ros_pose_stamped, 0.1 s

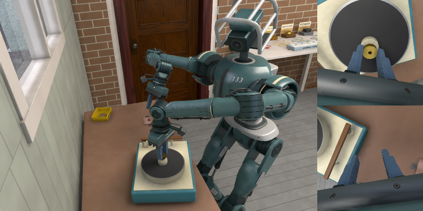R 422 -183 217, 42 6 -90, 12 -99 -1, 46. L 518 67 156, 1 0 -100, 91 40 0, 27. Base. Camera 886 733 818, -42 -76 -50, -86 51 -6
right_pose: {position: {x: 0.4223, y: -0.1832, z: 0.2170}, orientation: {x: -0.974, y: -0.055, z: -0.219, w: 0.020}}
right_gripper: {position: 0.0456}
left_pose: {position: {x: 0.5175, y: 0.0674, z: 0.1559}, orientation: {x: 0.546, y: 0.838, z: 0.000, w: 0.004}}
left_gripper: {position: 0.0265}
base: {forward: 0.0000, left: 0.0000, turn_left: 0.000}

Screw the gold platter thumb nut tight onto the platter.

right_pose: {position: {x: 0.4226, y: -0.1831, z: 0.2169}, orientation: {x: -0.974, y: -0.055, z: -0.219, w: 0.020}}
left_pose: {position: {x: 0.5182, y: 0.0665, z: 0.1539}, orientation: {x: 0.547, y: 0.837, z: 0.000, w: 0.002}}
left_gripper: {position: 0.0000}
